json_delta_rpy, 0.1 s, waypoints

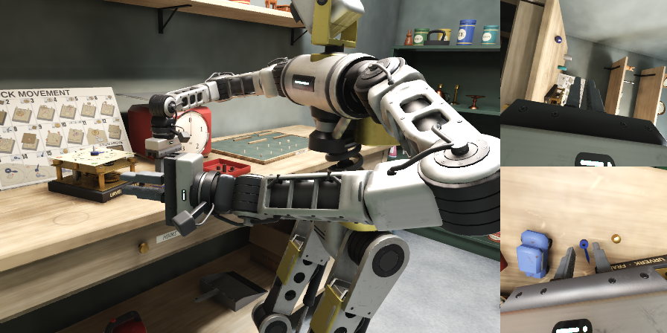R 403 -283 36, 0 0 -100, 64 77 0, 33. L 485 170 171, 86 -50 0, 0 0 100, 12. Base. Camera 463 780 370, -28 -92 -27, -96 28 3

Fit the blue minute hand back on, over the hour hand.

{"right": {"position": {"x": 0.6, "y": 1.9, "z": -14.0}, "rotation": {"roll": 0.2, "pitch": 0.1, "yaw": -0.1}, "grip": 0.28}, "left": {"position": {"x": -0.6, "y": 0.4, "z": 0.0}, "rotation": {"roll": 0.0, "pitch": -0.1, "yaw": -0.6}}, "base": {"forward": -0.2, "left": -0.2, "turn_left": 0.0}}
